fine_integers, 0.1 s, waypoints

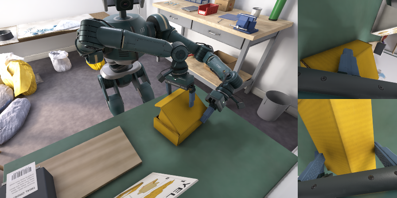R 519 7 112, 17 3 -98, -97 -16 -18, 110. L 631 50 56, 13 -79 -60, 4 -60 80, 0. Base. Camera 890 -380 580, -63 39 -67, 54 84 -1
51909,730,11249,-22858,19410,-1693,11000,63053,4989,5613,22088,1127,1197,0,0,0,0

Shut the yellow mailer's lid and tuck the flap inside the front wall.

52082,705,11260,-22772,19397,-1762,10965,62885,4877,5593,22090,1092,1136,0,24,3,1
